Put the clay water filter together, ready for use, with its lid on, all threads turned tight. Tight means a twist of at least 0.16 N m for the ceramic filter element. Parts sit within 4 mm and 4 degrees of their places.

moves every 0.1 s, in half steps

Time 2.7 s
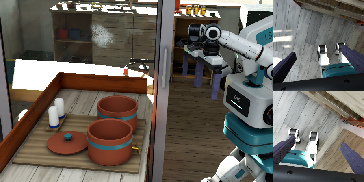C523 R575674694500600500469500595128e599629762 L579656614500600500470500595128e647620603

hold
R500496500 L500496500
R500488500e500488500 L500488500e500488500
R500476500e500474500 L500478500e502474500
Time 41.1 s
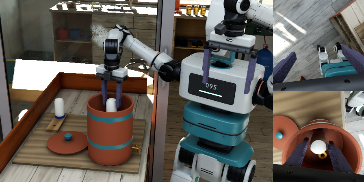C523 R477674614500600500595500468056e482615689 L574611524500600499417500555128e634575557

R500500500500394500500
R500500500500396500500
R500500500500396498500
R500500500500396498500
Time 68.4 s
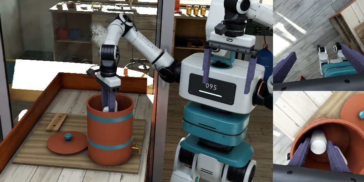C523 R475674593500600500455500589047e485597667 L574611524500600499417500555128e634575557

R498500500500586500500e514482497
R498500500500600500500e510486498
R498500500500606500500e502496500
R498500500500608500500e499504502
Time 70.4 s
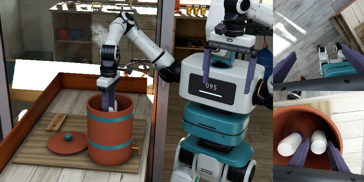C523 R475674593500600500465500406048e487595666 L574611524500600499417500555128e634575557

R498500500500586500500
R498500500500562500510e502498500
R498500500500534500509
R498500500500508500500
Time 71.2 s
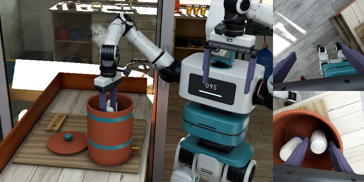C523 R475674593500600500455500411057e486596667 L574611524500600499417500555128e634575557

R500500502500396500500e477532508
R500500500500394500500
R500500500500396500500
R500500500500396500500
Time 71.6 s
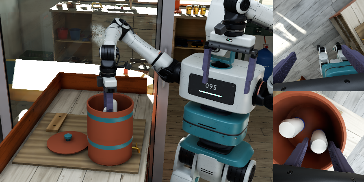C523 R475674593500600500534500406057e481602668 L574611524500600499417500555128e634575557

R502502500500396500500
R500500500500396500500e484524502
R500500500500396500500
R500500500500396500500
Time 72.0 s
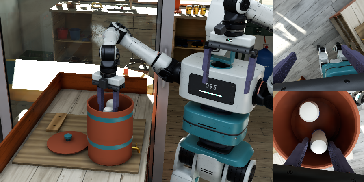C523 R475674593500600500587500450057e478607668 L574611524500600499417500555128e634575557

R500500500500394500500
R500500500500394500500e489520499
R500500500500396500500
R500502500500396500500
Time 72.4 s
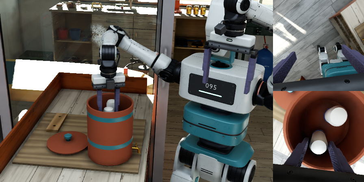C523 R475674593500600499592501538057e476611668 L574611524500600499417500555128e634575557

R500500500500396500500
R500500500500396500500e491516498
R500500500500396500500
R500500500500394500500
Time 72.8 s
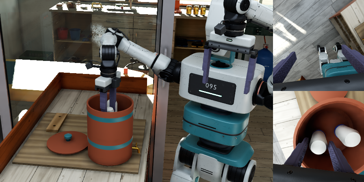C523 R475674593500600499546501589057e475614668 L574611524500600499417500555128e634575557

R500500500500394500500
R500500500502396500500e493514496
R500500500500396500500
R500500500500400500497
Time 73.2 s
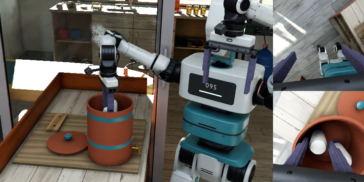C523 R475674593500600499467501594057e473617668 L574611524500600499417500555128e634575557

R500500500500426502500
R500500500500458502500
R500500500500480500500
hold
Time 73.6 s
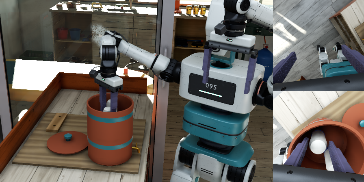C523 R475674593500600499433500574057e473617668 L574611524500600499417500555128e634575557

hold
hold
hold
hold
R500500500500500500497
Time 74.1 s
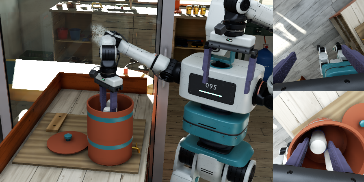C523 R475674593500600499433500575054e473617668 L574611524500600499417500555128e634575557

hold
R500500500500500500497
hold
R500500500500500500497
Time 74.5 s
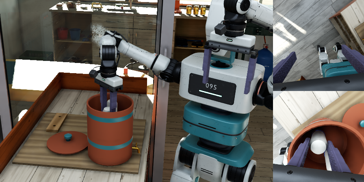C523 R475674593500600499433500574048e473617668 L574611524500600499417500555128e634575557

R500500500500506500500
R500500500500534500500
R500500500500564500500e500500500
R500500500500588500500
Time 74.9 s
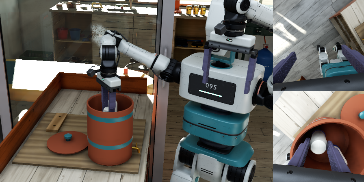C523 R475674593500600499455500589048e473617668 L574611524500600499417500555128e634575557

R500500502500602500500
R500500502500606500500
R500500500500608500500e504492501
R500500500500608500500
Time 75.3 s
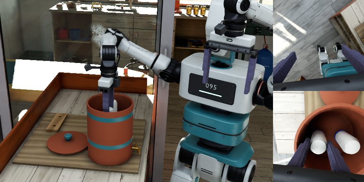C523 R475674593499600500533501595048e474614668 L574611524500600499417500555128e634575557

R500500500500608500500
R500500500500608500500
R500500500500608500500e505490503
R500500500500608500500
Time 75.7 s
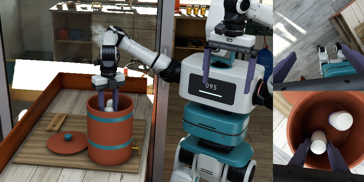C523 R475675593500600500592500539048e476611668 L574611524500600499417500555128e634575557

R500500500500608500500
R500500500500610500500
R500500500500608500500e507488502
R500500500500608500500
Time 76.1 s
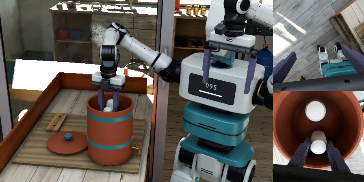C523 R475675593500600500591500458048e478608668 L574611524500600499417500555128e634575557

R498500500500608500500
R498500500500608500500
R498500500500608500500e512482499
R498500500500608500500
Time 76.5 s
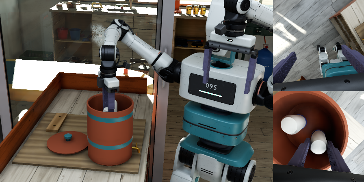C523 R475675593500600500530500405048e481603668 L574611524500600499417500555128e634575557

R498500500500608500500
R498500500500608500500e518474498
R498500500500606502500
R498500500500596502500
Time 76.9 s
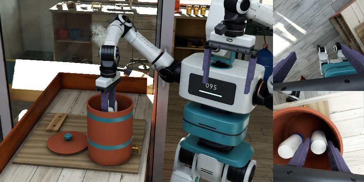C523 R475675593500600499459500409048e485597667 L574611524500600499417500555128e634575557

R499500502500578500508e516482496
R499500502500546500500
R499500502500514500500
R499500502500486500500
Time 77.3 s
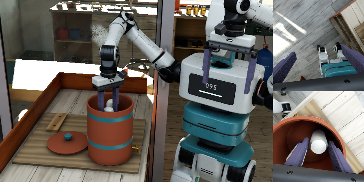C523 R475675593500600499422500438056e487595666 L574611524500600499417500555128e634575557

R500500500500462500500
R501500498500432500500
R500500500500408500500
R500500500500398502500e477530506
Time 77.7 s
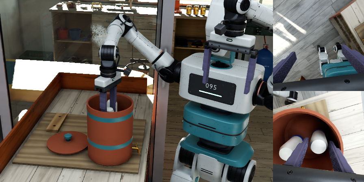C523 R475675593500600499460500408056e484598667 L574611524500600499417500555128e634575557

R500500500500396500500
R500500500500396500500
R500500500500396500500
R500500500500394500500
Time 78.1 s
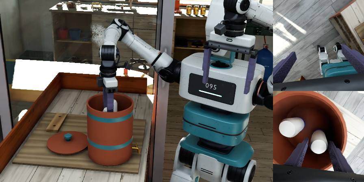C523 R475675593500600500529500404056e480604668 L574611524500600499417500555128e634575557

R500500500500394500500e486524501
R500500500500396500500
R500502500500396500500
R500500500500396500500
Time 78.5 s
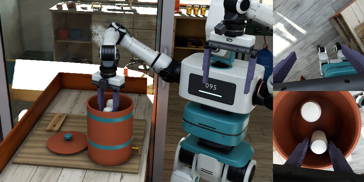C523 R475675593500600500593500464056e478608668 L574611524500600499417500555128e634575557

R500500500500396500500e490518500
R500500500500396500500
R500502500500394500500
R500500500500394500500
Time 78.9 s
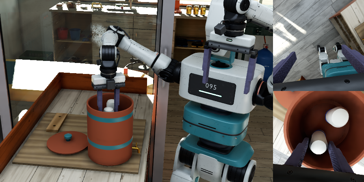C523 R475675593500600500594501533056e476612668 L574611524500600499417500555128e634575557

R500500500500396500500e491518498
R502500500500396500500
R500500500500396500500
R500500500500396500500
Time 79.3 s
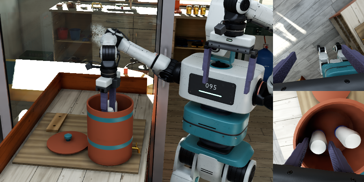C523 R475675593500600499532501595056e474615668 L574611524500600499417500555128e634575557

R500500500500396500500e493512498
R500500500500394500500
R500500500502400500497
R500500500502428500500
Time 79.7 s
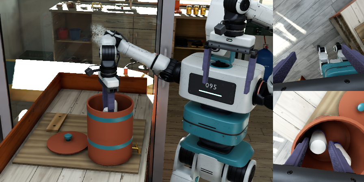C523 R475675593500600500455500589056e473616668 L574611524500600499417500555128e634575557

R500500500500456500500
R500500500498480500497
hold
R500500500500500502497
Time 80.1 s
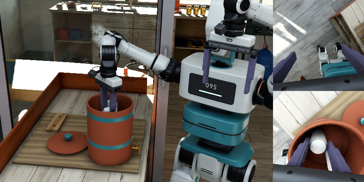C523 R475675593500600499437501578050e473617668 L574611524500600499417500555128e634575557

hold
R500500500500500500497
hold
hold
R500500500500534500500e500504498
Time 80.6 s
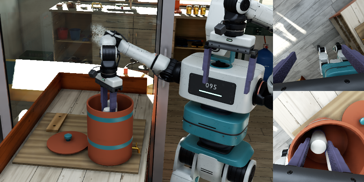C523 R475675593499600499437500578048e473617668 L574611524500600499417500555128e634575557

R500500500500568500500
R498500500500590500500
R500500500500602500500
R500500500500606500500e502492501
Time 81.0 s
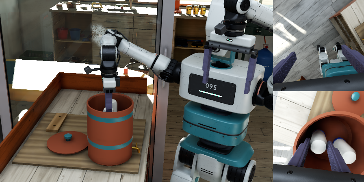C523 R475675593499600500497500600048e474615668 L574611524500600499417500555128e634575557

R500500500500608500500
R498500500500608500500
R498500500500608500500
R498500500500608500500e505492503
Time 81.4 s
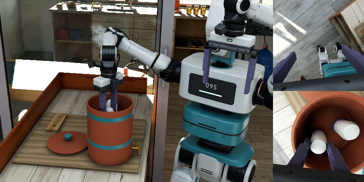C523 R475675593500600500564500577048e475612668 L574611524500600499417500555128e634575557

R500500500500608500500
R500500500500608500500
R500500502500608500500e507488502
R500500502500608500500
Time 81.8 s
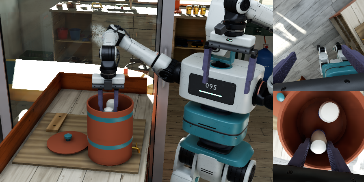C523 R475675593500600500600500504048e477610668 L574611524500600499417500555128e634575557

R500500502500608500500
R500500500500608500500
R500500500500608500500e508484500
R500500502500610500500
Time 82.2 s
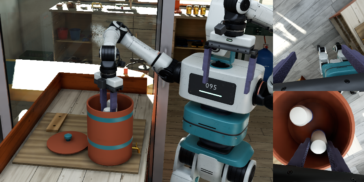C523 R475675593500600500562500422048e479606668 L574611524500600499417500555128e634575557

R500500502500608500500
R500500500500608500500
R500500500500608500500e516480496
R500500500500608500500
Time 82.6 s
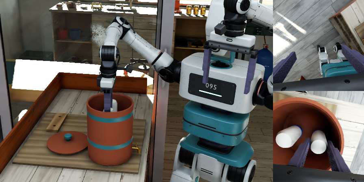C523 R475675593500600499484499401048e482601668 L574611524500600499417500555128e634575557

R500500500500606500500
R500500500500594500500
R500500500500578500509e513480495
R500500500500546500500
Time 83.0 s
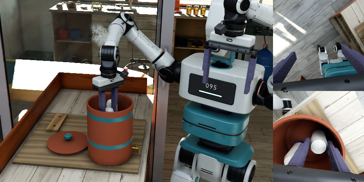C523 R475675593500600499423499437048e486595666 L574611524500600499417500555128e634575557

hold
R500498502500486500500
R500498500500464500500
R500500500500434500500
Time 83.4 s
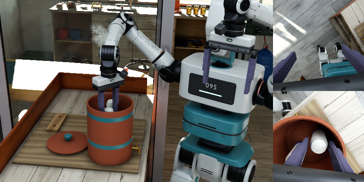C523 R475675593500600499427499432057e486596667 L574611524500600499417500555128e634575557

R498502500500408500500
R500502500500396500500
R500500500500394502500e480530503
R500500500500396502500
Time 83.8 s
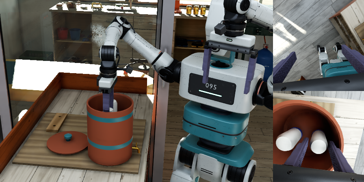C523 R475675593500600500494499400057e482602668 L574611524500600499417500555128e634575557

R500500500500396500500
R500500500500396500500
R500500500500396500500
R500500500500396500500e485522499
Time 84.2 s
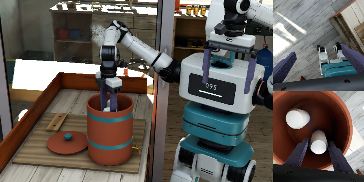C523 R475675593499600499568500426057e479606668 L574611524500600499417500555128e634575557

R500500500500396500500
R500500500500394500500
R500500500500394500500
R500500500500396500500e491518498
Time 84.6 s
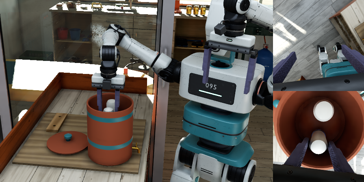C523 R475675593500600499600500499057e477610668 L574611524500600499417500555128e634575557

R500500500500396500500
R500500500500396500500
R500500500500396500500e493514498
R500500500502394500500
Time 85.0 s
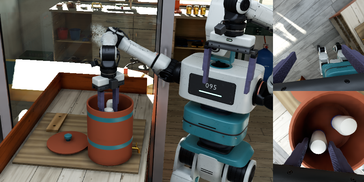C523 R475675593500600499570501571057e475613668 L574611524500600499417500555128e634575557

R500500500500394500500
R500500500500396500500e494514500
R500500500500396500500
R500500500500396500500
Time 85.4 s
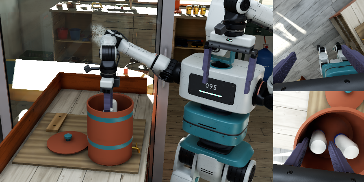C523 R475675593500600499497501600057e474616668 L574611524500600499417500555128e634575557

R500500500500400500497
R500500500500426500500
R500500500500458500500
R500500500500480502497e496508499
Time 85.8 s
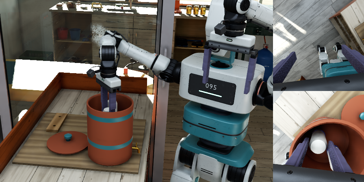C523 R475675593500600499446501584054e473617668 L574611524500600499417500555128e634575557

hold
R500502500500500500497
hold
R500500500500502500497
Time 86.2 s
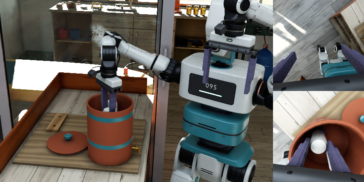C523 R475675593499600499441500581048e473618668 L574611524500600499417500555128e634575557

hold
hold
R500500500500532500500
R500500500500568500500
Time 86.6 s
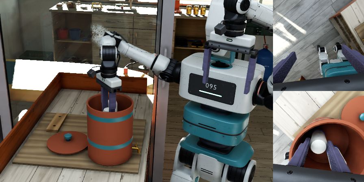C523 R475675593499600499450500587048e473617668 L574611524500600499417500555128e634575557

R500500500500590500500
R500500500500602500500
R500500500500606500500e502494501
R500500500500608500500
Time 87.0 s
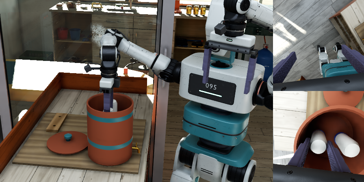C523 R475675593499600500523500597048e474615668 L574611524500600499417500555128e634575557

R500500500500608500500
R500500500500608500500
R500500500500608500500e505492503
R500500500500608500500
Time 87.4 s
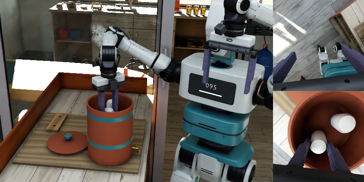C523 R475675593500600500587500549048e475612668 L574611524500600499417500555128e634575557

R500500500500608500500
R500500500500608500500
R500500500500608500500e507488502
R500500500500608500500
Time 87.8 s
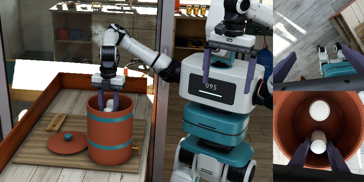C523 R475675593500600500595500468048e477609668 L574611524500600499417500555128e634575557

R500500500500608500500
R500500500500608500500e509484502
R500500500500608500500
R500500500500608500500
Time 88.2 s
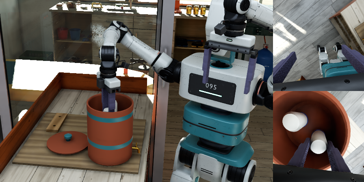C523 R475675593500600500540500408048e479605668 L574611524500600499417500555128e634575557

R500500500500608500500
R500500500500608500500e514480499
R500500500500608500500
R500500500500606500500
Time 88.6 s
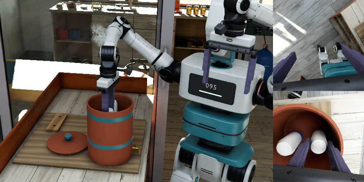C523 R475675593500600499459500409048e483600667 L574611524500600499417500555128e634575557

R500500500500596500500
R500500500500578500500e515480494
R498500500500546500500
hold
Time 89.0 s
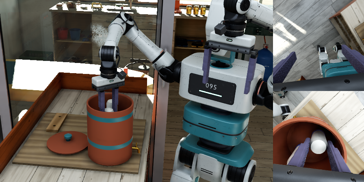C523 R475675593500600499417500445048e486595666 L574611524500600499417500555128e634575557

hold
R500500500500502502509
hold
hold
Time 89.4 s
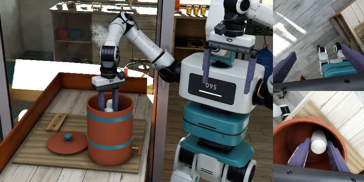C523 R475675593500600500416499446047e487595666 L574611524500600499417500555128e634575557

hold
hold
R500500500500500500500
hold
hold
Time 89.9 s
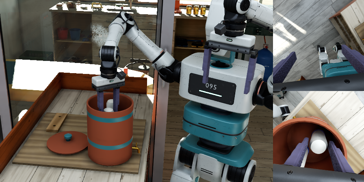C523 R475675593500600500416499446057e487595666 L574611524500600499417500555128e634575557

R500470500
R500442500500500500508
R497432503500494500500
R491438506502486500500
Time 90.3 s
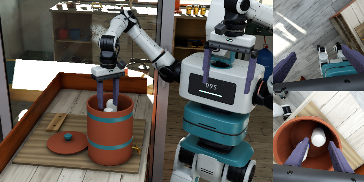C523 R474663593500600499418499443057e489593667 L574611524500600499417500555128e634575557

R469454518502480500500e495508512
R446470532500476500500e485524522
R423486546500474500500e480532528
R407498556500474500500
